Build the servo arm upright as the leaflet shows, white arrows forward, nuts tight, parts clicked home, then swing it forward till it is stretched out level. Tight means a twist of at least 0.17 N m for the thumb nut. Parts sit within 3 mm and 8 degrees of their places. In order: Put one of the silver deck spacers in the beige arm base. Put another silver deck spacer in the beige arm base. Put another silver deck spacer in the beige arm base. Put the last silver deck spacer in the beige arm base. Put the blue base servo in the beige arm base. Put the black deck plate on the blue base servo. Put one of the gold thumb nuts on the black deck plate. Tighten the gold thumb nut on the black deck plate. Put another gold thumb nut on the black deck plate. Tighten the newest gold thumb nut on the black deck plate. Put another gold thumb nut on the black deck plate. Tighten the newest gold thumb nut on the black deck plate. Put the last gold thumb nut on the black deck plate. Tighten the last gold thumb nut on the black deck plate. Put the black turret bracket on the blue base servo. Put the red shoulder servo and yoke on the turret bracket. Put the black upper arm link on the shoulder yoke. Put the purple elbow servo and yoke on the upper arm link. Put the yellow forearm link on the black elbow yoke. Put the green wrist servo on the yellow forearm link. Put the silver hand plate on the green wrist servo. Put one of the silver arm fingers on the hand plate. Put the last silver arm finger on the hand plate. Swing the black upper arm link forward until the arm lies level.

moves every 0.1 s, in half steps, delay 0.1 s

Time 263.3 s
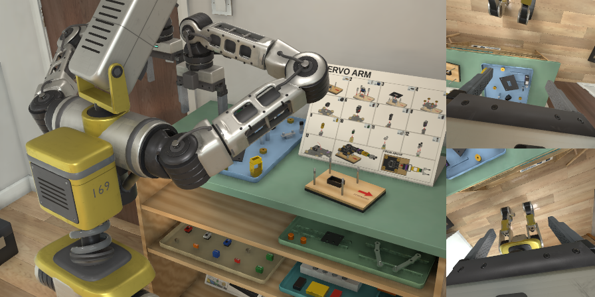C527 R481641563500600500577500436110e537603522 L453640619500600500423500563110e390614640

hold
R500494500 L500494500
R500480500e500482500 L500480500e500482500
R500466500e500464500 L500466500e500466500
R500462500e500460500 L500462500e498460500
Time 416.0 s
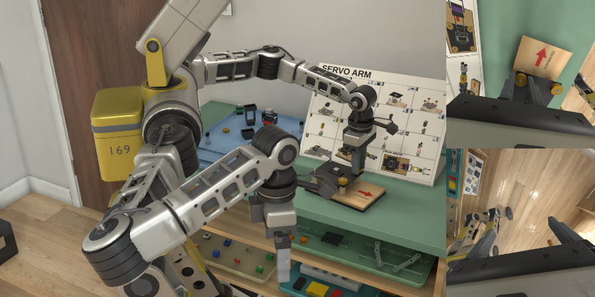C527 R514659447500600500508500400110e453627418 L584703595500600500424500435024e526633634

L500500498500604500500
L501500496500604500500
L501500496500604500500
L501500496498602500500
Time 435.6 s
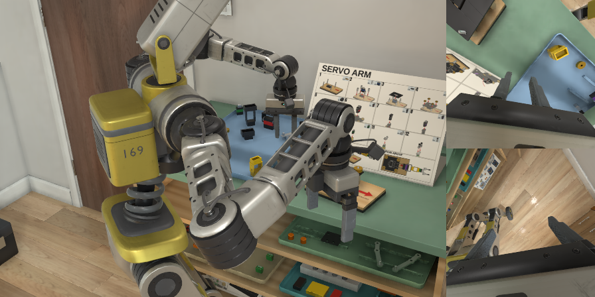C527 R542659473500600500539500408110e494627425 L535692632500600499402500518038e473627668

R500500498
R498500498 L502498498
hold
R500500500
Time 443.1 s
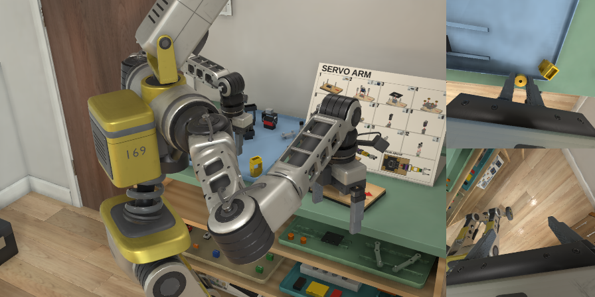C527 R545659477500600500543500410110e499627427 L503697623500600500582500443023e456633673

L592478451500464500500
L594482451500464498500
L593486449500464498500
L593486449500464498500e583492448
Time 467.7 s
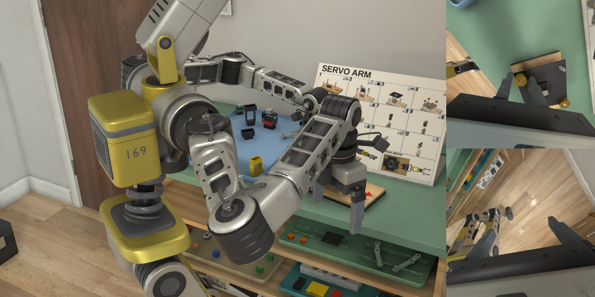C527 R545659477500600500543500410110e499627427 L554703596500600500596500529032e499639642

L500500500500500500483
hold
hold
hold
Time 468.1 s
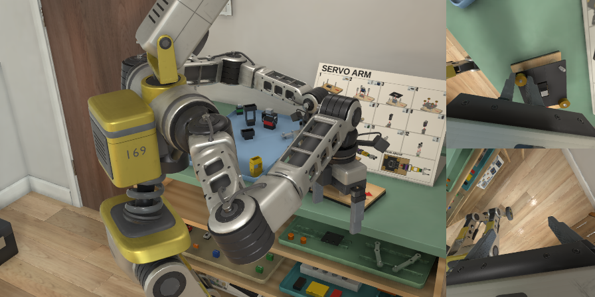C527 R545659477500600500543500410110e499627427 L554703596500600500596500529022e499639642

L500500500500504500500
L500500500500526500500
L500500500500552500504
L500500500500576500500
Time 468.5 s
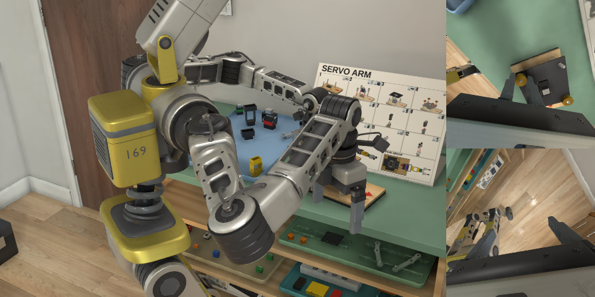C527 R545659477500600500543500410110e499627427 L554703596500600500600500509022e499639642

L500500500500594500500
L500500500500602500500
L500500500500604500500
L500500500500604500500
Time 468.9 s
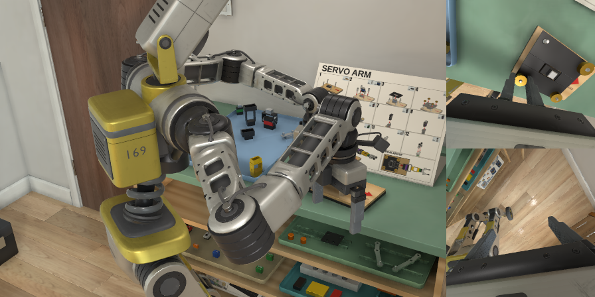C527 R545659477500600500543500410110e499627427 L554703596500600499579500439022e499638642

L500500500500602500500
L500500500500602500500
L500500500500604500500
L500500500500604500500
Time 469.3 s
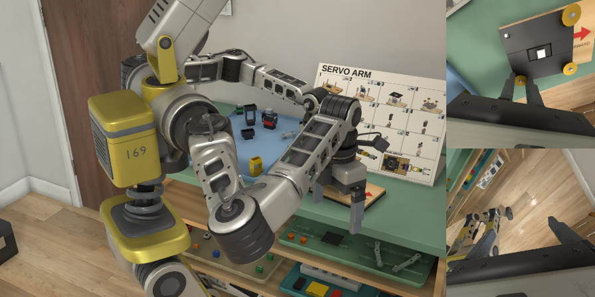C527 R545659477500600500543500410110e499627427 L554703596500600500512500401022e500637642

L500500500500602500500
L500500500500602500500
L500500500500604500500
L500500500500604500500
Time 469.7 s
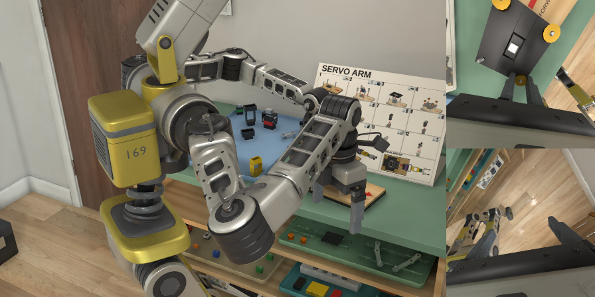C527 R545659477500600500543500410110e499627427 L554703596499600500438500422022e500636642

L500500500500604500500
L500500500500604500500
L500500500500602500500
L500500500500602500500
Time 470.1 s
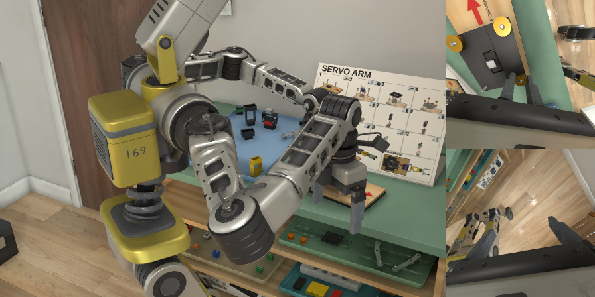C527 R545659477500600500543500410110e499627427 L554703596500600500401500489022e500635642

L500500498500604500500
L500500500500604500500
L500500500498604500500
L500500500500604500500
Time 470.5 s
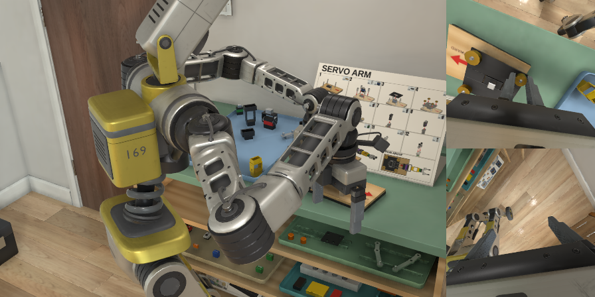C527 R545659477500600500543500410110e499627427 L554703596500600500423500563022e500634642

L500500500500602500500
L500500500500602500500
L500500500500604500500
L500500500500604500500
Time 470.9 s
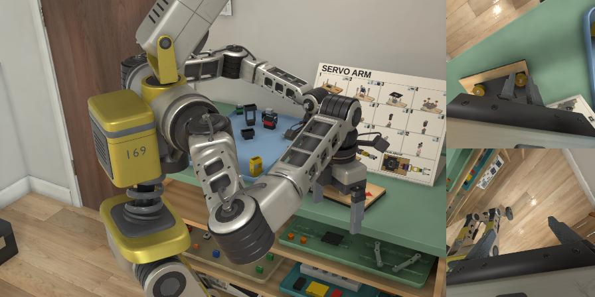C527 R545659477500600500543500410110e499627427 L554703596500600500491500600022e500634642

L500500500500598500500
L500500500500572500500
L500500500500544500500
L500500500500520500500
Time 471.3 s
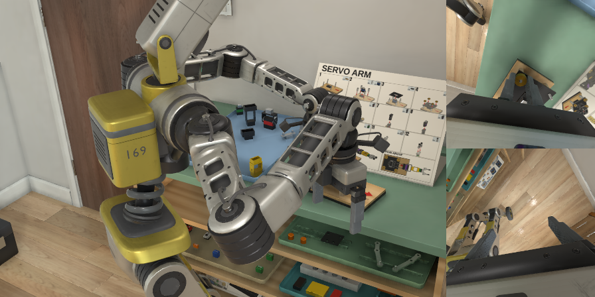C527 R545659477500600500543500410110e499627427 L554703596500600500545500589022e500634642

L500500500500506500514
L500500500500502500510
L500500500500496500500
L500500500500474500500e502494498
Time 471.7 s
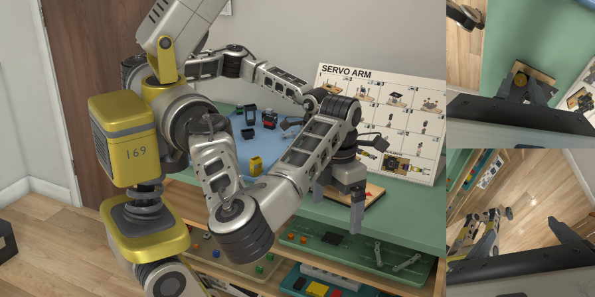C527 R545659477500600500543500410110e499627427 L554703596500600500547500588032e500633642

L500500500500448500500
L500500500500424500500
L500500500500406500500
L500500500500398500500
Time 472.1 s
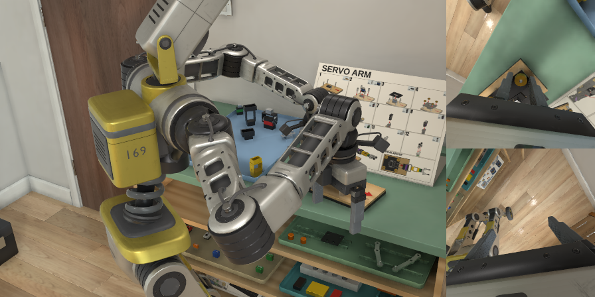C527 R545659477500600500543500410110e499627427 L554703596500600500494500600032e500633642

L500500500500396500500
L500500500500398500500
L500500500500398500500
L500500500500396500500
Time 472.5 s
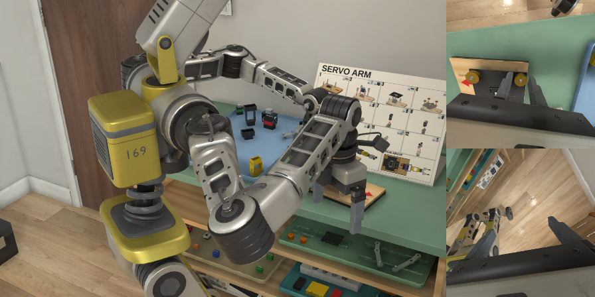C527 R545659477500600500543500410110e499627427 L554703596500600500425500566032e500634641

L500500500500396500500
L500500500500398500500
L500500500500398500500
L500500500500396500500
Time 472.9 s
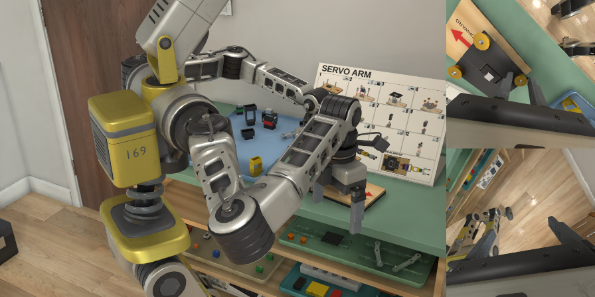C527 R545659477500600500543500410110e499627427 L554703596500600500400500493032e500635641

L500500500500396500500
L500500500500398500500
L500502500500398500500
L500502500500396500500
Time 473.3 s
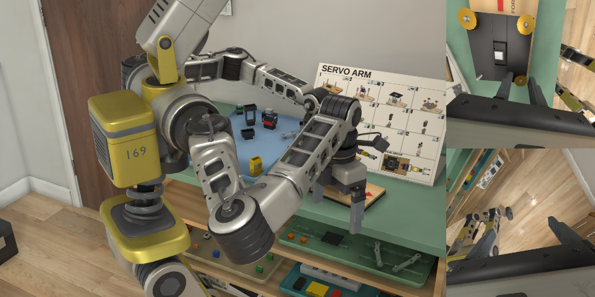C527 R545659477500600500543500410110e499627427 L554703596500600500435500424032e500636642

L500500500500396500500e500498500
L500498502500398500500
L500500500502398500500
L498502500502396500500
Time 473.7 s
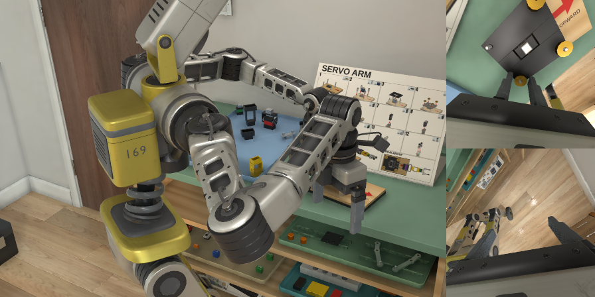C527 R545659477500600500543500410110e499627427 L554704596499600500509500400032e500636642

L500500500500396500500
L500498500500398500500
L500500500500398500500
L500500500500396500500
